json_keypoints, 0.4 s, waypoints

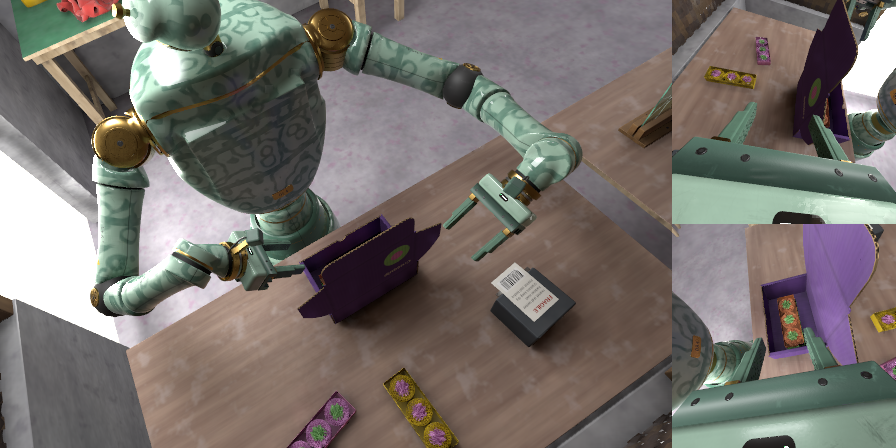R 400 -73 229, 1 71 -70, 100 -1 1, 55. L 565 228 234, -2 -82 -57, -100 2 1, 74. Base. Camera 811 -92 945, -50 16 -85, 51 85 -14
{"right": {"points": [398.5, -159.1, 312.6, 362.8, -72.9, 228.5, 437.3, -73.8, 228.9]}, "left": {"points": [567.0, 326.4, 302.5, 518.3, 228.3, 234.7, 611.9, 226.8, 234.1]}, "base": [0.0, 0.0, 0.000]}

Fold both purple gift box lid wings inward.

{"right": {"points": [476.8, -195.9, 345.7, 440.8, -102.7, 269.5, 515.3, -103.4, 269.9]}, "left": {"points": [567.5, 326.7, 302.5, 518.7, 228.6, 234.6, 612.3, 227.1, 234.1]}, "base": [0.0, -0.1, 0.000]}
